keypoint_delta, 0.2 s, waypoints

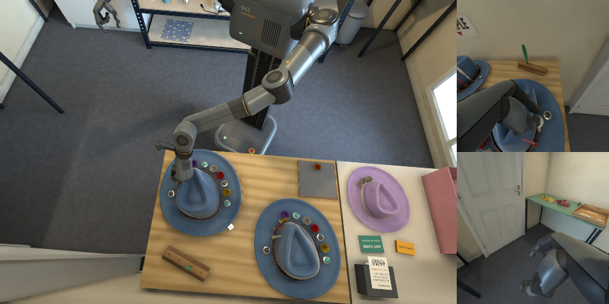R -521 832 984, 27 86 -42, -92 10 -38, 31, tips 17 14 123, 26 79 125, 6 44 75, -13 40 67. L -184 943 291, -45 89 5, -38 -25 89, 0, tips 17 -37 124, 24 -52 125, 6 -44 75, -13 -40 67. Base. Camera 1963, 3 92 39, 100 -4 0

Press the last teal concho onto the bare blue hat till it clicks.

R500500500t500500500i500499500m500500500r500500500 L500500500t500497500i500503500m500500500r500500500 B500500500
